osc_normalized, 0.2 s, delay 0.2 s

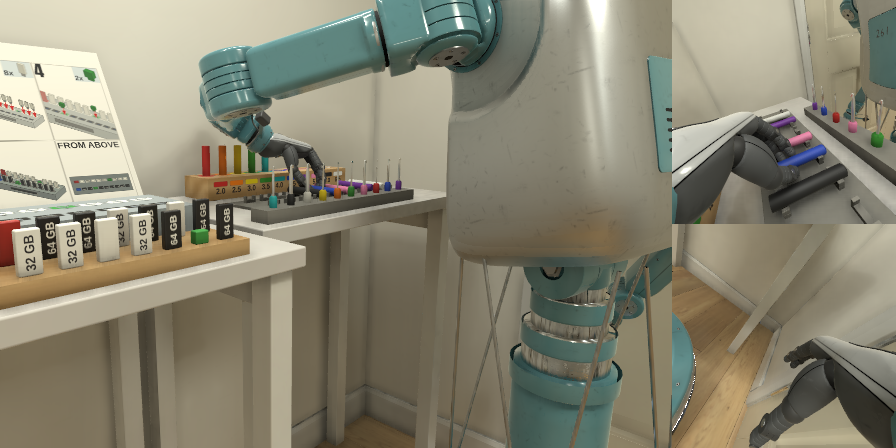R 151 -290 422, 1 0 -100, 100 1 1, 96, tips 15 -12 123, 21 106 124, 4 106 125. L 483 181 826, -46 -25 -85, -22 96 -17, 12, tips 15 -34 124, 24 -60 125, 6 -60 125. Base. Camera -417 802 962, 78 -59 -19, -60 -80 2

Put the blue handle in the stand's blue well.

[0.000, 0.000, 0.000, 0.000, 0.000, 0.000, -1.00, 0.000, 0.000, 0.000, 0.000, 0.000, 0.000, 0.000, 0.000, 0.000, -0.001, 0.002, 0.160, 0.085, -0.209, 0.034, 1.00, 0.000, 0.000, 0.000, -0.002, 0.006, -0.001, 0.000, 0.000, 0.000, 0.000, 0.000, 0.000]
